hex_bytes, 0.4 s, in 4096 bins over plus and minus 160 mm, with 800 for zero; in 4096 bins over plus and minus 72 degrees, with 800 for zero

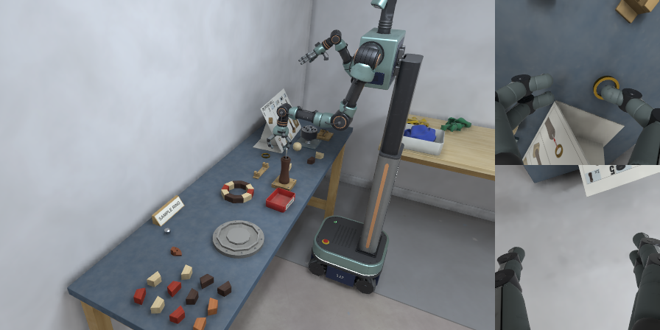R 392 574 2342, -65 70 29, -55 -17 -82, 126, tips 0 -75 146, 12 74 147, -12 74 147. L 193 955 1842, -9 100 -1, -99 -9 -4, 53, tips 0 36 133, 12 -34 134, -12 -35 135. Base. Camera 1028, 1 50 86, 100 -2 0

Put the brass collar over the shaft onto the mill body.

7FE7F48058008008000008008008008008008008008008007FB7FE7FF80080080093A8008008008008008008008008009A56B7800
